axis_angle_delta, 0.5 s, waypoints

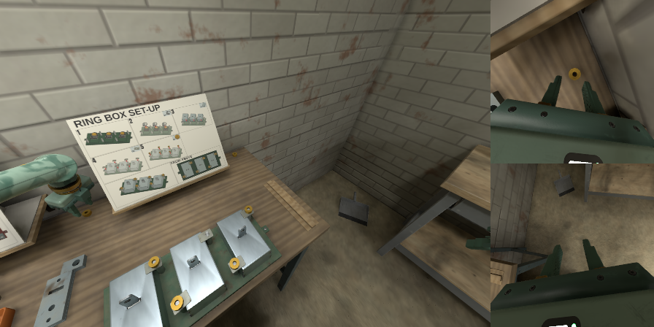R 267 -567 172, 39 -31 -87, -63 -78 -1, 40. L 520 567 55, 4 26 -97, 99 -17 -1, 40. Base. Camera 137 -4 573, 76 -4 -65, -5 -100 0

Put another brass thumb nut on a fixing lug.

right position: 0.0 0.0 0.0
left position: 0.5 1.2 -2.3; rotation: 0.46 -0.87 -0.16 0.4
base: 0.0 0.0 0.0
